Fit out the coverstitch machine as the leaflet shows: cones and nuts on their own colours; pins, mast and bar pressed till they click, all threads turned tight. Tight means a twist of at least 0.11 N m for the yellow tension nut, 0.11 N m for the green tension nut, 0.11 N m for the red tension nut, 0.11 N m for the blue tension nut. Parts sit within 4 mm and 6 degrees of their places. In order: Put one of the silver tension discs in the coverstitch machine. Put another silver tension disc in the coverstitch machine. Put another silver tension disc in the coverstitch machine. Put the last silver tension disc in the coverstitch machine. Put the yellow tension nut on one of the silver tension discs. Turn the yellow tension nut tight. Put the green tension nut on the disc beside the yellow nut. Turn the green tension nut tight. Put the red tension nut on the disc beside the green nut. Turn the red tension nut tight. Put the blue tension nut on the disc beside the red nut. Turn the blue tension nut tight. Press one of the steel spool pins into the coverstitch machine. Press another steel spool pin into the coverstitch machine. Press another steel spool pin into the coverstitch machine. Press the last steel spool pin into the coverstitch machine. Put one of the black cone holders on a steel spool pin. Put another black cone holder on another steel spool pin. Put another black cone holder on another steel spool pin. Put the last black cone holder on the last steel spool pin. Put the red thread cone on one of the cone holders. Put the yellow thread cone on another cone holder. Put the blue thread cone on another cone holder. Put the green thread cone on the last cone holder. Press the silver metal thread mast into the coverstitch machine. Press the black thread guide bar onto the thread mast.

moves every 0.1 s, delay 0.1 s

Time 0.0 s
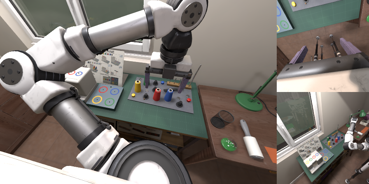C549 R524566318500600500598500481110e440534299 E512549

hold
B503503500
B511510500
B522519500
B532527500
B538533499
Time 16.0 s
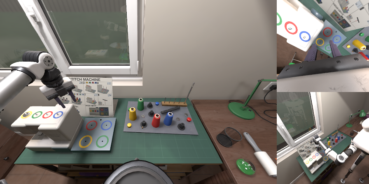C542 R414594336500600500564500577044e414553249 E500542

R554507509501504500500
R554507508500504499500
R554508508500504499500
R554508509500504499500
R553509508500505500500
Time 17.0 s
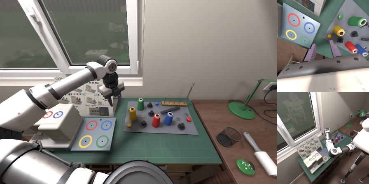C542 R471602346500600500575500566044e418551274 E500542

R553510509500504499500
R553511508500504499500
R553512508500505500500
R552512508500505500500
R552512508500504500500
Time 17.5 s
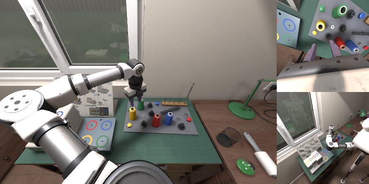C542 R499608352500600500580501560044e429550296 E500542

R552513508501504499500
R553513508501504499500
R553514508500504500500
R552515508500504500500
R552515508500504499500
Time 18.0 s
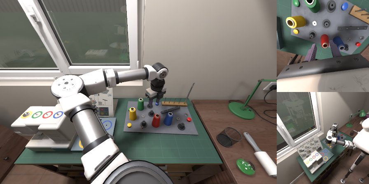C542 R527615356500600500585501553044e447552316 E500542

R551515508500504499500
R552516508501503500500
R552517508501503500500
R551518507500503500500
R550519508500503499500
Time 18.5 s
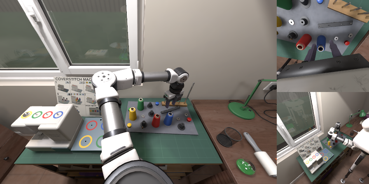C542 R554624361499600500588501548044e471557331 E500542

R550520508
R549522508501502500500
R547524507501502500500
R543527507
R536528506500501499500
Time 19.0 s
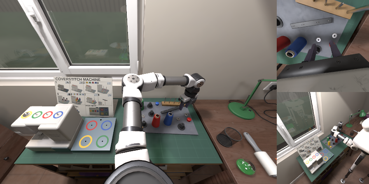C542 R580635366499600500590501544044e496565338 E500542

R525525505
R513521503
R504512501
hold
hold
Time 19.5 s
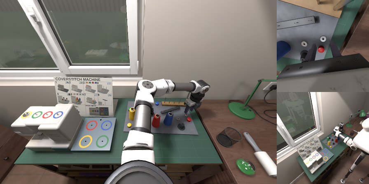C542 R592647368500600499590500543044e509573338 E500542

R500509502
R501519503
R501524502
R500522501
R499516500
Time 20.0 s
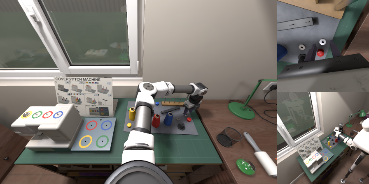C542 R592653369500600500590500543044e510576338 E500542

R499510500
R500505500
hold
R500501500500500500495
hold
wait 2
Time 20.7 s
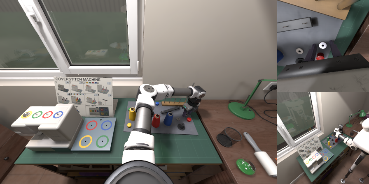C542 R592658369500600500590500543044e510579338 E500542

hold
R500501500500500500495
hold
R500501500500500500495
hold
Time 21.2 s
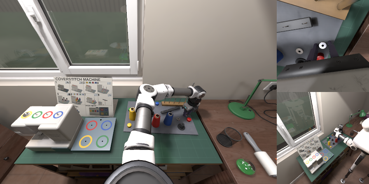C542 R592658369500600500590500543034e510579338 E500542

R500501500500500500495
hold
R500501500500500500495
hold
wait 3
R500488500
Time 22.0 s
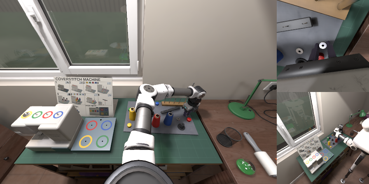C542 R592658369500600500590500543025e510578338 E500542

R498474499
R490461499
R481455497
R471455495500499500500
R463459494500498501500
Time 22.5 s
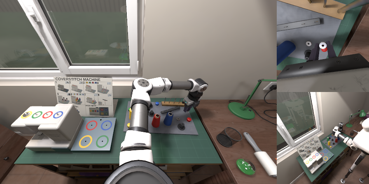C542 R586641368501600501590499543025e504570338 E500542

R456465493499498501500
R453468492499498500500
R450472492499497500500
R449475492499497500500
R448478491499497500500
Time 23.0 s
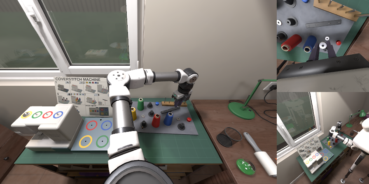C542 R563624363501600501588499547025e481558335 E500542

R447480491500496501500
R446482491500496501500
R446483492500496500500
R446484491499496500500
R445485491499496500500
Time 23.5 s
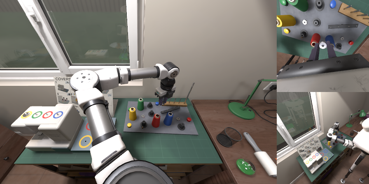C542 R535614358501600501585499553025e455551322 E500542

R445486491499496501500
R445487491500495501500
R445488491500495500500
R445489491500495500500
R445490491499495500500
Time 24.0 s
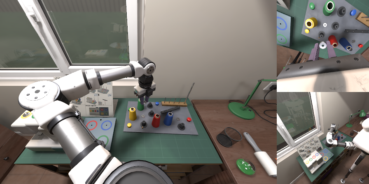C542 R505607352500600501580499560025e434549302 E500542

R445490491499495501500
R444491491500495501500
R445492491500495500500
R444492491500495500500
R444492491500495500500
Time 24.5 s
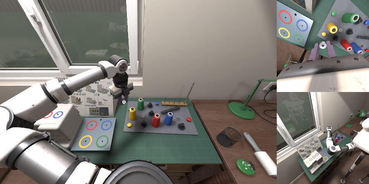C542 R476602347501600500574499567025e421550279 E500542

R444493491500496501500
R445493491500496501500
R445494491499495500500
R444495491500495500500
R444495491500496501500
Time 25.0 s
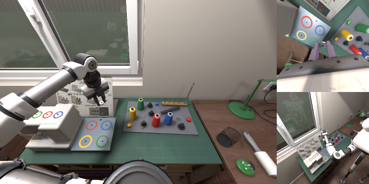C542 R447598341501600500568499573025e415553260 E500542

R444495491500496501500e498500477
R444496491500496500500e499499481
R444497491500496500500
R444497491500496501500
R444498491500497501500
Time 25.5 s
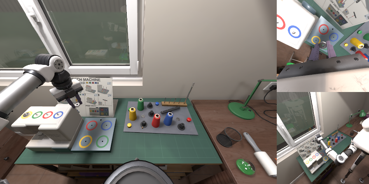C542 R417596336501600500563499578025e414554248 E500542

R444498491500497501500
R444499491500497500500
R444500491500497500500
R445501492
R447503493500499501500
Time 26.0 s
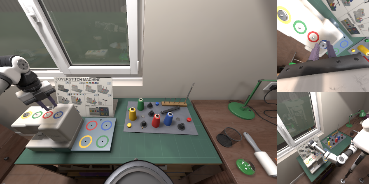C542 R387595330501600500558499581025e413556246 E500542

R452505493500499501500
R463507494500499501500
R475508497500499501500
R488506499
hold
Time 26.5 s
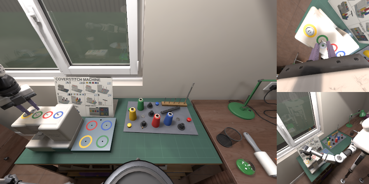C542 R367598326501600500557500582025e413558251 E500542

hold
hold
R500500501
hold
R500503501
R501508501
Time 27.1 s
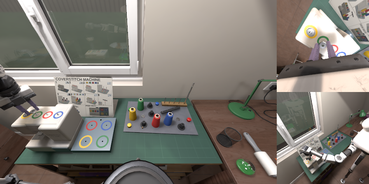C542 R367599326500600500557500582025e413558252 E500542

R501511501
R500512500
R500511499
R500510500501500500505
R499507500
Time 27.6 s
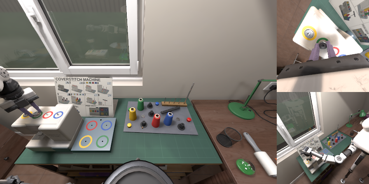C542 R367604327500600500557500582025e413560251 E500542

R500503500500500500500
hold
hold
hold
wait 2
R500501500500500500513
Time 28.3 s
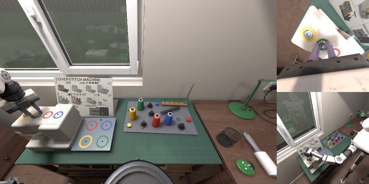C542 R367605327500600500557500582025e412561251 E500542

hold
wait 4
R499501500
hold
hold
R500489500
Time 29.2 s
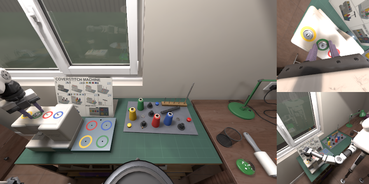C542 R367605327500600500557500582037e412561251 E500542

R502478500
R513472502500501500500
R525474503500502500506
R538478505500503500500
R548484506500504500500
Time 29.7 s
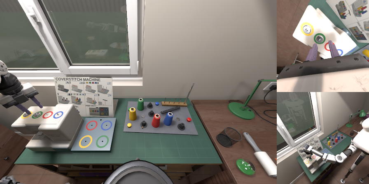C542 R372595327500600500558500581038e413556250 E500542

R554489507500505500500
R555493507500506499500e505482492
R555496507499508499500e506480495
R556497507499508499500
R556498508500509499500
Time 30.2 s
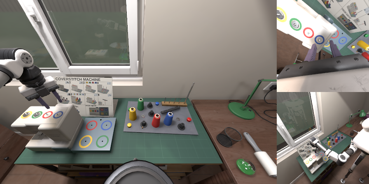C542 R399589332499600500566500575044e415548245 E500542

R556499508501510499500
R555500508500510500500
R556501508500511500500
R556501508500512499500
R555502507500512499500
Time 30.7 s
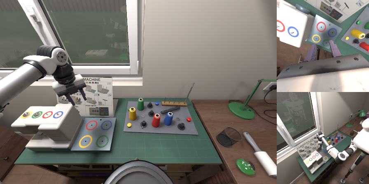C542 R429589336499600500578501562044e416546249 E500542

R555502507500512499500
R555503507500513500500e505493525
R555504507500513500500e504501531
R555505507500514499500
R555505508500514499500
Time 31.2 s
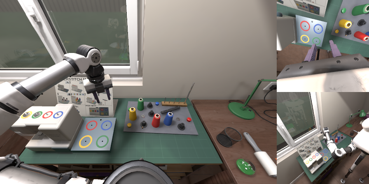C542 R458590341499600500590501543044e418545262 E500542

R555505508500514500500
R555506507500514500500
R555507507500514499500
R554507507500513499500
R554508507500513500500
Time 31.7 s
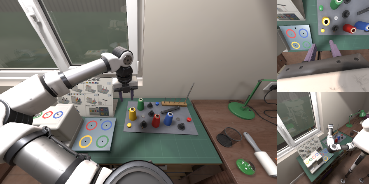C542 R487593345500600500598500518044e424545283 E500542

R554509507500514500500
R555510508500514499500e531498541
R554511507500513499500
R554512507500512500500
R553513507500512500500
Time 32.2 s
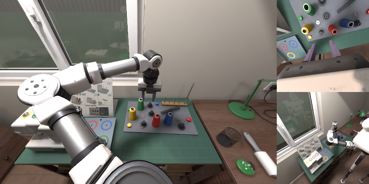C542 R516598350500600500600500493044e439544305 E500542

R553515507501512499500
R552518507501511499500
R551520507500511500500
R550523507500510500500
R548527507501509499500
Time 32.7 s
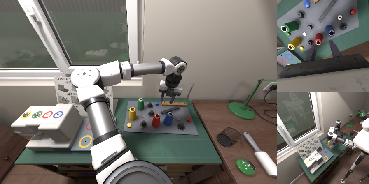C542 R544607354499600500596500472044e460548324 E500542

R545531506501508499500
R541535505500508499500
R535541505500507500500
R529546505500506500500
R521547503501505499500
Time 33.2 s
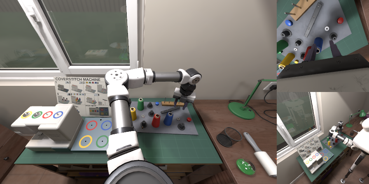C542 R567625357500600500591500458044e481558335 E500542

R513546502501504499500
R506537501
R502526501500501500500
R501514500
hold
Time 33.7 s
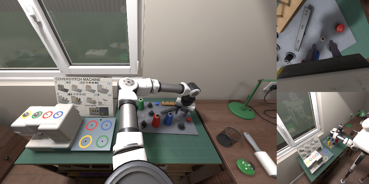C542 R574645359500600500588500452044e489569337 E500542

hold
hold
R499516500
R498532500
R499531499
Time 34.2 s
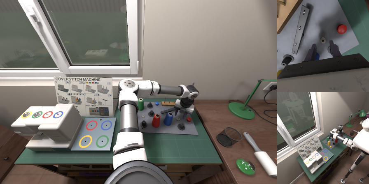C542 R573651359500600500588500452044e489571338 E500542

R499518500
R500507500
hold
hold
R500500500500500500495
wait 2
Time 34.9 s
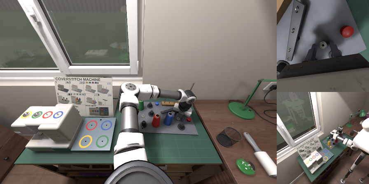C542 R573658358500600500588500452044e490576338 E500542

R500500500500500500495
hold
R500500500500500500495
hold
R500500500500500500495
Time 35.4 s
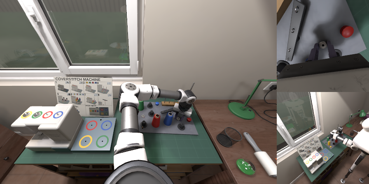C542 R573658358500600500588500452029e490576338 E500542

hold
R500500500500500500495
hold
R500500500500500500495
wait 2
R499488500
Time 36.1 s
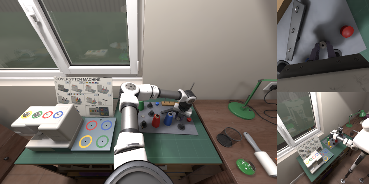C542 R573658358500600500588500452025e490576338 E500542

R499474500
R497460500500499500500
R495452499500498500500
R489448498500496500500
R484448498500495500500
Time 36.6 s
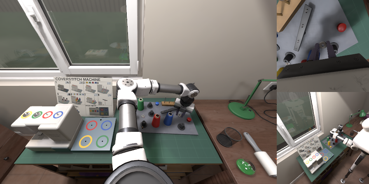C542 R572643358500600501588500453025e487567337 E500542

R479450497500495500500
R474452496499494500500
R468455495499492500500
R463459495500491500500
R459463494500491500500
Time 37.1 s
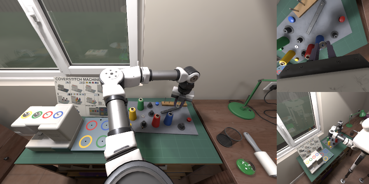C542 R560617356500600500593500464025e474553331 E500542

R456467494499491501500
R453471494499490501500
R451475493500489500500
R449478493500488500500
R448481493499488500500
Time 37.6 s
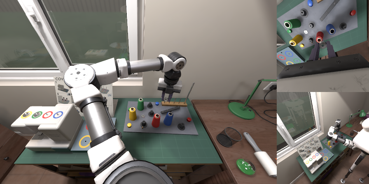C542 R536600352500600501598500481025e453544318 E500542

R447484493499488500500e464492463
R446486492499487501500
R446488492500487501500
R446490492500487500500
R445492493500487500500
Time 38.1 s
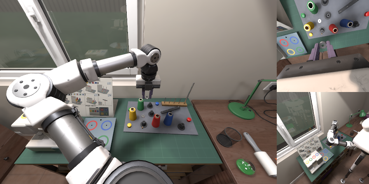C542 R508591347500600501600500504025e434541298 E500542

R445493493499487500500
R446495492499487501500
R446496492500486501500e483502459
R445498493500486500500e485503459
R444499493500487500500
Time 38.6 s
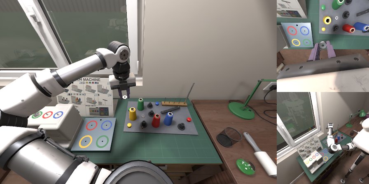C542 R479588343500600500596500528025e421544275 E500542

R445500492500488500500
R445501492500488501500
R445501492500488501500
R445503492500488501500
R445504493500488500500e497504475
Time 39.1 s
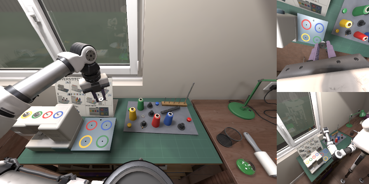C542 R450588338500600501587499549025e416548257 E500542

R445504493500489500500
R446505492500490500500
R446506492500491501500
R445507492500492501500
R445508493500492501500
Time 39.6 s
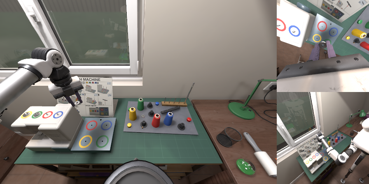C542 R421590333501600501576499565025e415551246 E500542

R446509493500493500500
R447510493500494500500
R449510493500495501500
R454510494500496501500
R464510496
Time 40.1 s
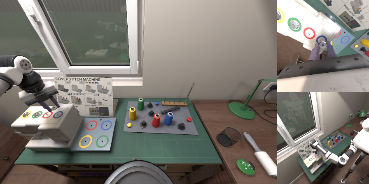C542 R392595328501600500567499574025e414555243 E500542

R476509498500499501500
R488505499
hold
hold
hold
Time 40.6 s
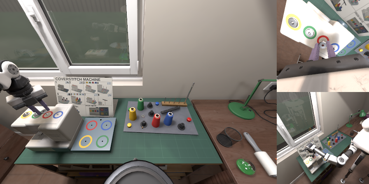C542 R381598326500600500565500576025e413557245 E500542

hold
R500505501
R501510501
R501513501
R500512500
R500510500
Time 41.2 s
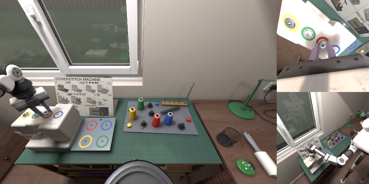C542 R381602327500600500566500576025e413559244 E500542

R500508500
hold
R500501500
hold
hold
R500501500500500500513
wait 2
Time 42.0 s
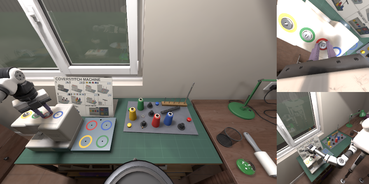C542 R381605327500600500566500576025e413561244 E500542

hold
hold
hold
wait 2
R500489499
R502477500
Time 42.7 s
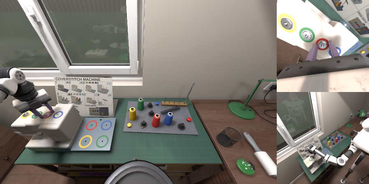C542 R381605327500600500566500576038e413561244 E500542

R512469504
R525469507500499500506
R537471510
R544475511
R549479513
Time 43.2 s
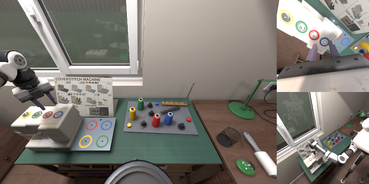C542 R393589330499600500565500576038e414553245 E500542

R551482514500499499500
R552485514
R552487514
R553490514e505486515
R554493514500499500500
